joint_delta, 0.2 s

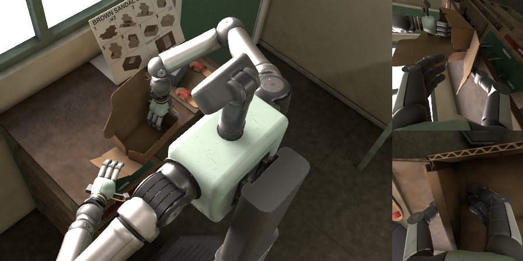R joints 83 36 -109 101 -71 -12 60, 476 -201 862, 0 -7 -100, -8 99 -7, 41, tips 0 -31 145, 23 28 146, 0 28 146, -23 31 146. L joints 4 73 -55 124 -1 8 39, 394 126 939, 44 -82 -36, -16 32 -93, 50, tips 0 35 145, 23 -33 147, 0 -33 147, -23 -33 146. Torso joints 815. Base. Camera -274 608 2348, 34 -47 -81, -74 -67 8

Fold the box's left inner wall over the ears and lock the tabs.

R493488492486497497501504t500500500i500503501m500503501r500504502 L566459517457421601510499t500499500i500500500m500500500r500500500 T499 B500500500
